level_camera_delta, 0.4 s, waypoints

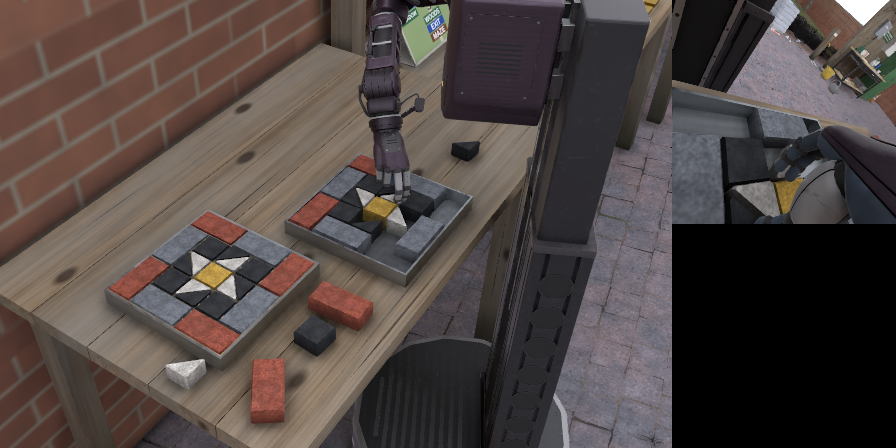R 119 943 1203, 0 100 -1, 20 -1 -98, 42, tips 13 12 105, 20 67 105, 5 67 106, -9 35 48, -18 34 44. Base. Camera 1002, 0 65 76, 100 0 0

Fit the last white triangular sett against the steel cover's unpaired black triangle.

R449464502500500500502t500499500i500501500m500501500r500499505l500500503 B500500500
